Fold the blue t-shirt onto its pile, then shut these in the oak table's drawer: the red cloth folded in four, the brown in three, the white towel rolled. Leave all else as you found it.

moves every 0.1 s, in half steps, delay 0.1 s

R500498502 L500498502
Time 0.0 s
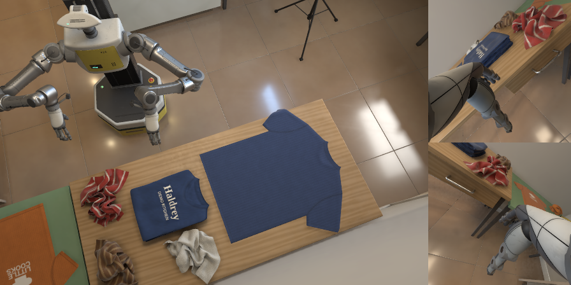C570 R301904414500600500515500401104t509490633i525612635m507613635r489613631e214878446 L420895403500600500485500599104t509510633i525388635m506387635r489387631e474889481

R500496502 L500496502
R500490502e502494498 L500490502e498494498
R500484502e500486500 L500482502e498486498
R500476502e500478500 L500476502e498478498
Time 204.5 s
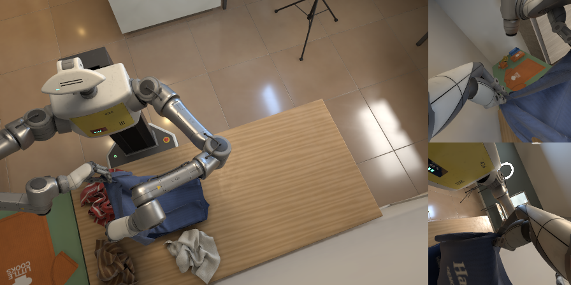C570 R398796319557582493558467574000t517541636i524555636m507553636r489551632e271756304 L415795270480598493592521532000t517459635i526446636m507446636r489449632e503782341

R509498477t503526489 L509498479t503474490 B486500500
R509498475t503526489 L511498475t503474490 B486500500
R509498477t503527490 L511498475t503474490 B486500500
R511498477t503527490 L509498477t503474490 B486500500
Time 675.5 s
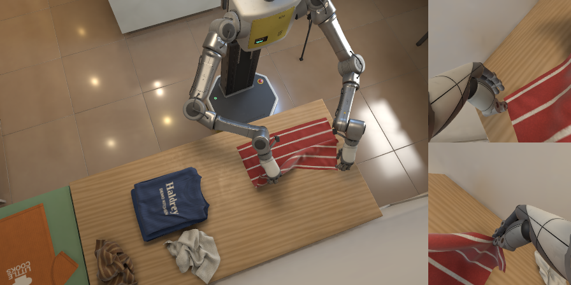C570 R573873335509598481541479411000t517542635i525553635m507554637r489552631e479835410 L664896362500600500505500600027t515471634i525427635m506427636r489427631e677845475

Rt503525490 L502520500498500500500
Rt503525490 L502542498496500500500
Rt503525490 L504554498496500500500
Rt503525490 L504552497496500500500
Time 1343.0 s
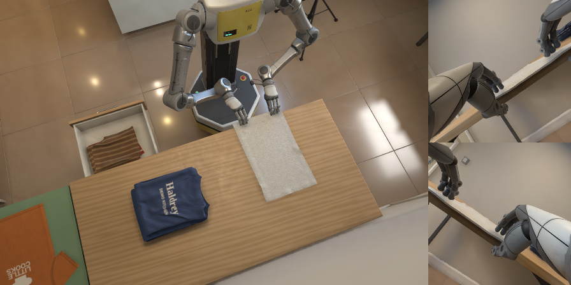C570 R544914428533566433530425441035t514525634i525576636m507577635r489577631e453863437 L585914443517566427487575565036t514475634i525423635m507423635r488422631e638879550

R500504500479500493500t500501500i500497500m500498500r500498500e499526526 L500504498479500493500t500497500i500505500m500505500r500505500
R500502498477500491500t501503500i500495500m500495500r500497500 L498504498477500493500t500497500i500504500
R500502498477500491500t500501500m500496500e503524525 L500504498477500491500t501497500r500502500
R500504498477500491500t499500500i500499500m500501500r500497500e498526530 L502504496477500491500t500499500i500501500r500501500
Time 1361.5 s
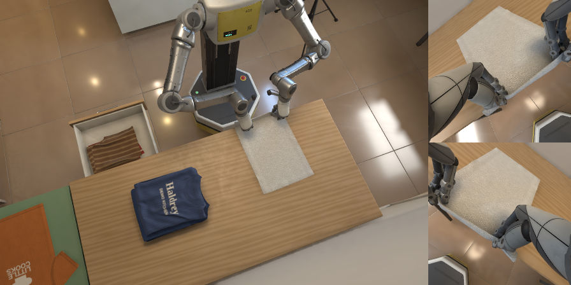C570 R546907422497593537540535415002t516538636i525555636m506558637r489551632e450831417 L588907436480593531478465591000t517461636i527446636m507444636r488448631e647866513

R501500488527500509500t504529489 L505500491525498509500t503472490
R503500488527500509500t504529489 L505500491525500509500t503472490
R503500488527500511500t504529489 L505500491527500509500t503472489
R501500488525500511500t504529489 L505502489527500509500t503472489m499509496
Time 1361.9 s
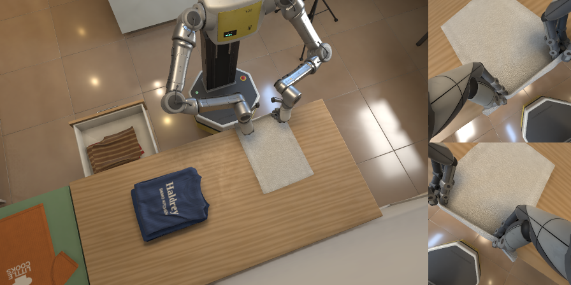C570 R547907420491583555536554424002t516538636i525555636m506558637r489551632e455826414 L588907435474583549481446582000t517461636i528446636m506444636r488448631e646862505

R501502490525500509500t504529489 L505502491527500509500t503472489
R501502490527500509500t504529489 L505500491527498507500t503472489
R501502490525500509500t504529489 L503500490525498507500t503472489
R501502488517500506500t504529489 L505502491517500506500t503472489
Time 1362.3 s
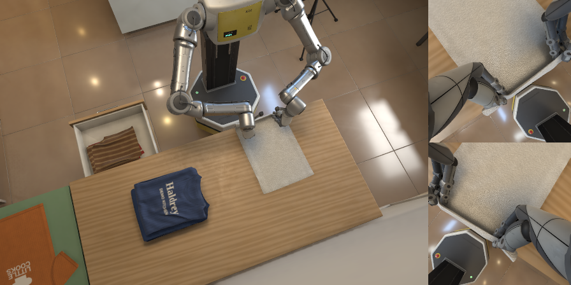C570 R547907419485569571531571437002t516538636i525555636m506558637r489551632e462825413 L589906433468569565486428568000t517461636i527446636m506444636r488448631e643860497

R503500488510498503500t504529489 L505502491508500503500t503472489
R503500488506498503500t504529489 L505502489504500500500t503472489
R503502488504500502500t504529489 L505502489504500500500t503472489
R501504488504500502500t504529489 L505504489506500501500t503472489
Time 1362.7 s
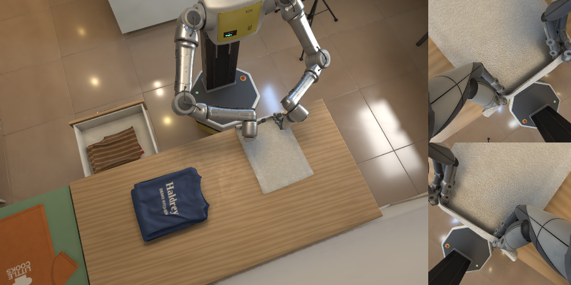C570 R548907416483560578529579445002t516538636i525555636m506558637r489551632e467826413 L589907431466561572488422561000t517461636i527446636m506444636r488448631e640858492

R501504490504500502500t504529489 L505504491506500501500t503472489
R501500494t504529489 L503500494t503472489
Rt504529489 Lt503472489
Rt504529489 Lt503472489
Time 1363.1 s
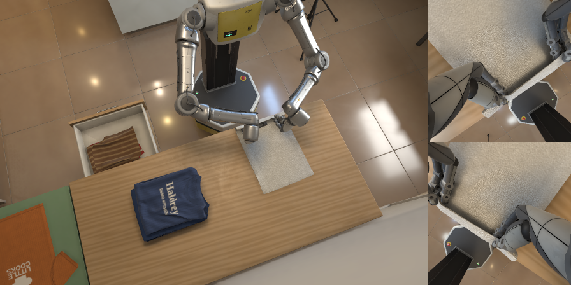C570 R549907414482558579528581448002t516538636i525555636m506557637r489551632e470826413 L590907428465558574489419558000t517461636i527446636m506445636r488448631e638857489

Rt504529489 Lt503472489
Rt504529489 Lt503472489
R500500498498500500500t504529489 L502500498498500500500t503472489
R501500494496500500500t504529489 L503500492496500500500t503472489
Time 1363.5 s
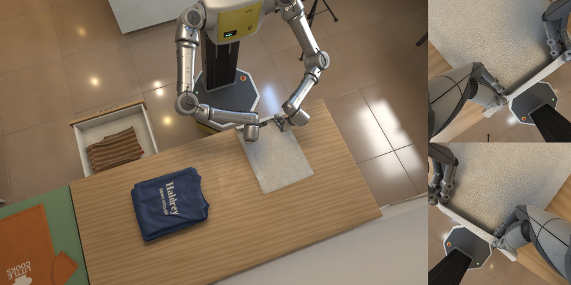C570 R549907414482558579528580447002t516538636i525555636m506557637r489551632e470826413 L590907428466558574489419558000t517461636i527446636m506445636r488448631e638857489

R501498492496500500500t504529489 L505498491494500499500t503472489
R501498494494500499500t504528489 L505498493494500497500t503473489
R498498498486500496500t503522492i498492496m500494496r500503500 L502496496487500494500t502479492i495509496m501504497r500498500
R498496500477500491500t501510496i500502500m500500498r500508500 L500494500477500491500t501491496i498498500m501498499r500492500
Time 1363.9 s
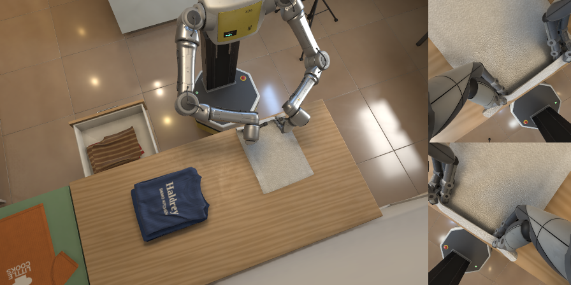C570 R550907412482562577528578444002t516538636i525555636m506557637r489551632e470826412 L591908426466562571488422562000t517461636i527446636m506445636r488448631e639856489

R496494503473500491500t500501498i499505499m500505499r500511500 L500494504473500491500t500500499i499493500m501493500
R497494506473500491500m500505499r500508500e476490499 L500494504473500491500t500502499i499493499m500494500r500491500
R498494504473500491500i500508498m500504499r500505500 L500496504473500491500i498495498m500494500
R500494504475500489500t500502499i500506498m500500499r500501500 L500496504473500491500t500500499i498499498m500499500r500498500
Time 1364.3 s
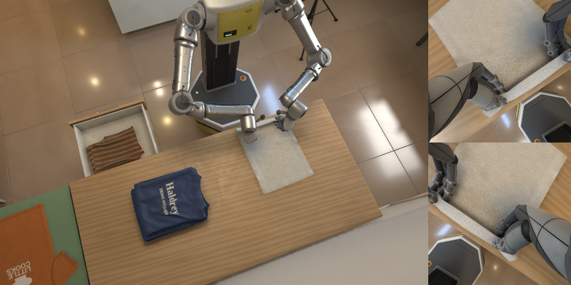C570 R550907412487577563533563430007t516538634i524560635m506563636r489562631e463824412 L591907425471577557483437576007t517461635i526437636m507438635r488439631e642858495

R500498504475500489500t500498500i500507499m500502500r500503500 L498496504473500493500t500502500i499498500m500498500r500497500
R498496504473500491500i500502500 L498496504473500493500
R498496504471500490500i500499501 L500498504473500491500i501499501
R499498506471500490500t500501500i500503501m500499500 L498498504473500491500
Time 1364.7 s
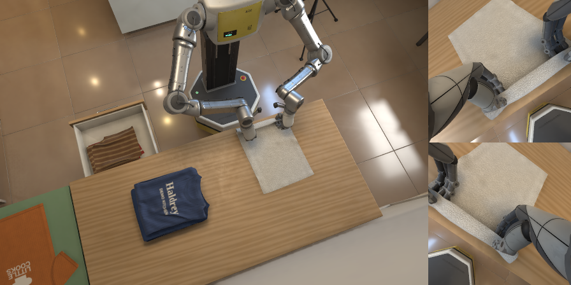C570 R550907411493589546537545419012t516537634i525567634m506565635r489565631e457825414 L592907425477589540479456587011t516463634i524435635m507436635r488436631e645861502

R499498506473500489500t500506499i500501500m500498499r500497500 L498496504471500490500t500501500
R498498504473500489500t501508498i500500499m500497499 L497498506473498491500t500502500i500499500m500499500r500498500
R500498504475500491500t500503499i500499500m500500499r500499500 L498498504475500491500t499505500i500496500m500495500r500495500
R500500504477500491500t499494500i500502500m500505500r500505500 L500500504477500491500t499506500i500494500m500494500r500494500
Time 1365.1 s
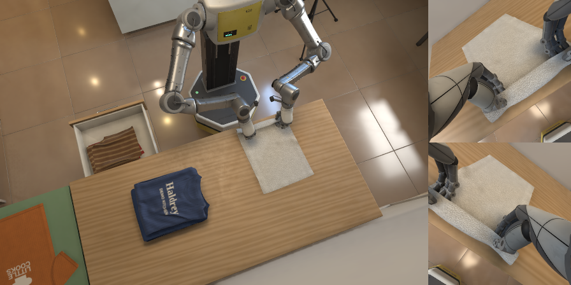C570 R550907411500597526540523411006t517542633i525567634m506563635r489562631e452830416 L592907425484597520476476594013t516464634i525435636m507435635r488434631e646864509

R500502504479500491500t498489501i500504501m500507501r500509500 L500500504477500493500
R500502504479500493500t498490501m500506501e493522511 L498500502477500493500e501510524
R500500504477500493500 L498500504479500493500
R498500502479500491500 L500500504481500494500
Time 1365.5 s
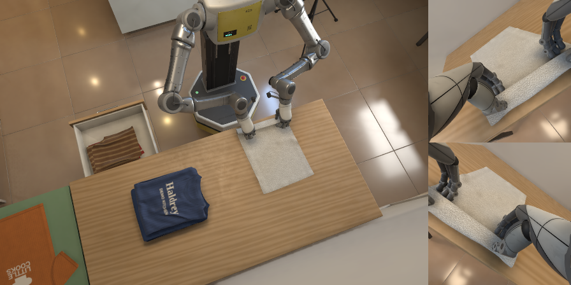C570 R550907410506599509541506409022t516532634i525571635m506570635r489571631e450835419 L592907424490599503475494597024t515469634i525429636m507429635r488429631e646867516

R498502504489500495500 L500500504489500495500
R498500504496500500500t500499500
R500500502
hold
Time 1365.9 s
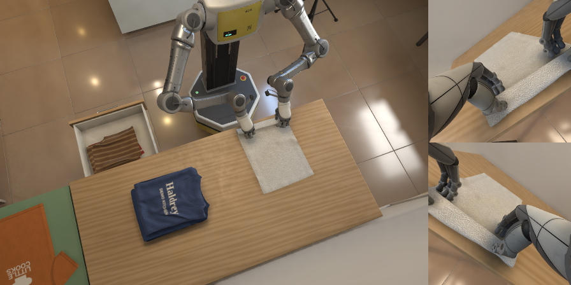C570 R550907410509600501541498409024t515531634i525571635m506570635r489571631e448839421 L592907424493600496475502597024t515469634i525429636m507429635r488429631e646869519

hold
hold
L500500500
hold
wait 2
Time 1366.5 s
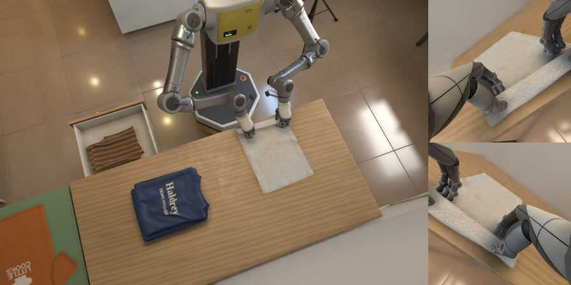C570 R550907410509600502541498409024t515531634i525571635m506570635r489571631e448839421 L592907424493600496475502597024t515469634i525429636m507429635r488429631e645869519

R500500498508500503500t499496500i500504500m500504500r500504500 L500500498506500503500t500503500i500497500m500497500r500497500
R501504494515500506500t499495500i500505500m500506500r500505500 L500502496513500506500t499506500i500494500m500494500r500493500
R503504492519500506500m500505500 L503502494517500506500t499506500i500494500m500493500
R503502492519500506500e514474484 L503502494517500506500m500496500
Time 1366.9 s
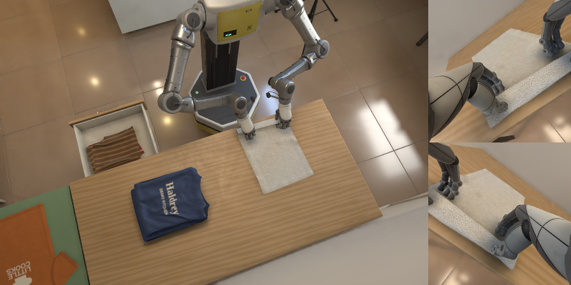C570 R550908410506599509541506409032t515527634i525575635m507575635r489575631e449837420 L592908423490599503475495597032t515473634i525425636m507425635r488424631e646868517

R503502494517500506500e516474484 L501500494517500506500
R500502496515500506500 L500500496517500506500t500501500
R497500506512500503500 L498500504
R494498515 L495500511
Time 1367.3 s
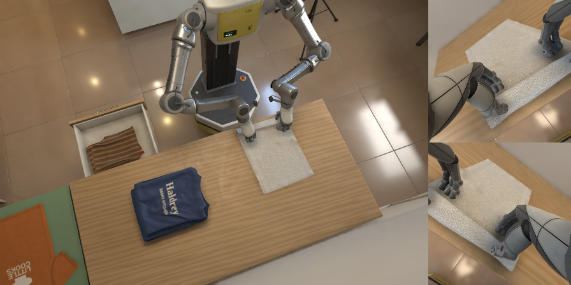C570 R551909409502598522540520411034t514526634i525576635m507576635r489576631e452832417 L592908422485598515476481595037t514476634i525423636m507423635r488422631e646866511

R492500519 L494500517m500499500
R494500519 L494500517
R494500519 L494500515
R494500519 L496500516i499500500
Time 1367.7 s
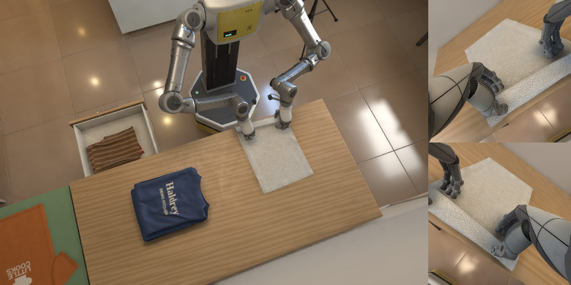C570 R549909413502597523541520411034t514526634i525576636m507576635r489576631e451833418 L591909425485598515476482595037t514476634i525422636m507422635r488422631e646866513

R494500519 L494500517
R494498519t500498500i500502500m500502500r500502500 L494498515t500502500i499499500m500499501r500499500
R494492513496500500500m500503500 L497490510498500500500i500499499
R497484506492500497500 L499482506496500498500t500501500i500499499
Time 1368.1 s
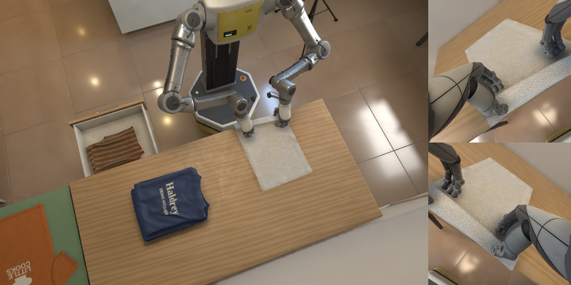C570 R548908416502597523541520411036t514525634i525577636m507577635r489577632e450834419 L590908428485598515476482595039t514477634i524422636m507421635r488421631e646867515

R500478502492500497500 L500478502494500497500
R500476502492500497500e500488496 L500478502492500497500
R500478500492500497500m500499500 L500478502492500497500i500500501
R500478502490500497500t500498500i500502500m500501500r500502500 L498480504492500497500t500502500i500499501m500499500r501498500
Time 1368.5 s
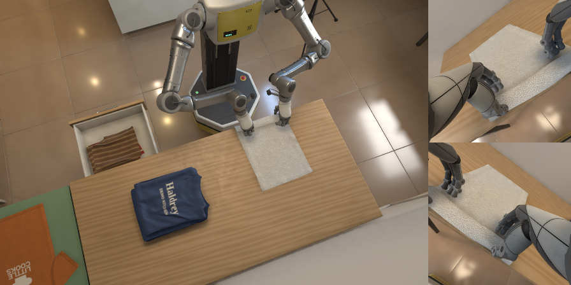C570 R548904416504599516541513410038t514524634i525578636m507579635r489578632e449833419 L590904428487599510476487596040t514477634i524421635m507421636r488421631e647867515

R497484512486500496500t499495500i500505500m500505500r500505500 L494484513486500496500t499505500i500495501m500495500r501494500
R491490521481500494500t499493500i500507500m500507500r500507500 L491488527481500494500t499506500r500494500
R491494527477500491500i500505500m500505500 L488492533477500491500e501514540
R491494527477500491500 L488494533477500491500
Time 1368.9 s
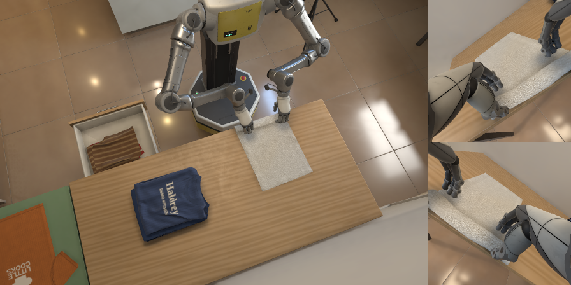C570 R547901418508600505541501409049t513519634i525583636m507584635r489584632e447835420 L589901431491600499475499597049t513482634i524416636m507416636r489415631e647868520

R493494527477500493500 L488494533477500491500
R493496525477500493500t500499500i500501500m500501500 L488496531477500493500t500499500
R494504519475500491500t500498500i500503500m500503500r500502500e498530518 L491504523475500493500t500502500i500497500m500497500r500497500
R494512513473500491500t500498500 L494512515475500491500
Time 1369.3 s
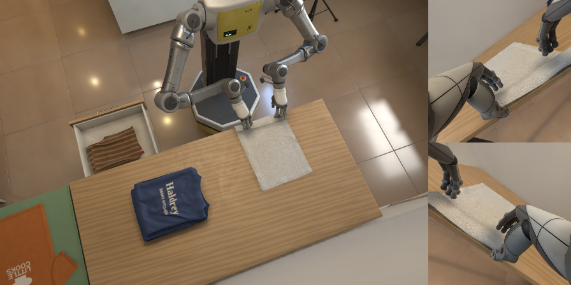C570 R546900423514598487540482410052t513517634i525585636m507585635r489586632e445842424 L587900437497598481476518595051t513483634i524416636m507416636r488415631e646872530

R496516514473500491500r500502500 L496516514475500491500
R497518512473500491500t500499500 L497516512473500491500
R497518512473500491500 L495518511473500491500t500501500e489512543
R496518514473500491500 L495518511473500491500e489510539
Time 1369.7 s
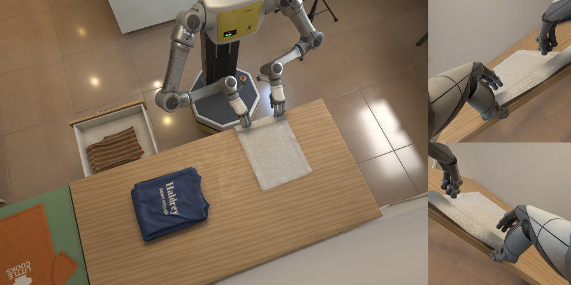C570 R545903424521592467538461416056t513515634i525587636m507588635r489588631e444850429 L587903439505592462478538590056t513485634i524413636m507413636r488412631e643876540

R497518512475500491500 L497518512473500491500e487510539
R497518510475500491500i500499500m500499500 L497518512473502491500e488510537
R497522508475500491500 L497522508475502493500e487510529
R500524504477500491500 L498526504477500493500e488508519
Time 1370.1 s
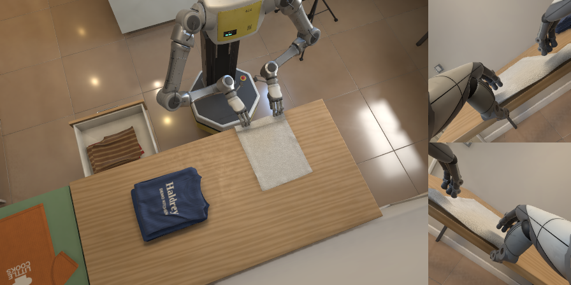C570 R545907425527582450535443426056t513515634i525587636m507587635r489588631e445857434 L586906440511582444481557580056t513486634i524413636m507413636r488412631e640878548

R500526500477500493500 L498528500477500493500
R498526500479500493500t500502500i500498500m500498500r500498500 L500526500477500493500t500498500i500502500m500503500r500502500
R500522500483498494500t501505500i500495500m500495500r500495500e513514508 L502522498481500494500t501495500i500505500m500506500r500505500
R500518496485498494500i500495500e514510504 L500518498487502494500i500506500
